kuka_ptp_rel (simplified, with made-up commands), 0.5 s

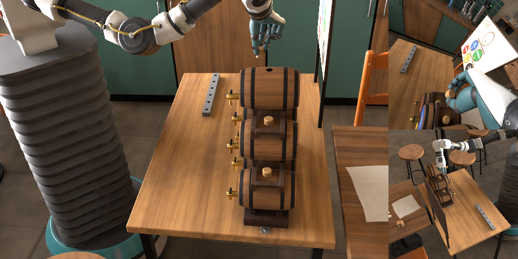R joints 52 53 63 65 -102 -40, 481 -568 375, -9 4 -100, 88 47 -6, 16, tips 15 30 124, 24 61 125, 6 60 125, -10 42 56, -22 42 51. Torso joints 428. Base. Camera -152 -1434 918, 34 72 -60, 87 -49 -10

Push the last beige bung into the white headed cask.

PTP_REL {A1 11.85, A2 5.81, A3 -11.85, A4 -7.68, A5 1.92, A6 -1.92}
GRIP(1.1)
SET_thumb({thumb_x -1.2, thumb_y 0.0, thumb_z -0.2})
SET_ring({ring_x 0.5, ring_y 1.5, ring_z -1.6})
